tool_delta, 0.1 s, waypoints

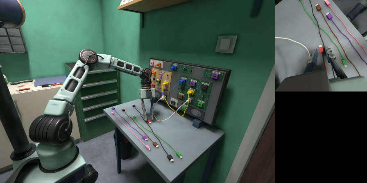R 80 452 696, 9 92 -38, -96 -1 -26, 30. Base. Camera 488, 1 37 93, 100 -2 0

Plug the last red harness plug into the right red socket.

R497499508500501500500 B500500500
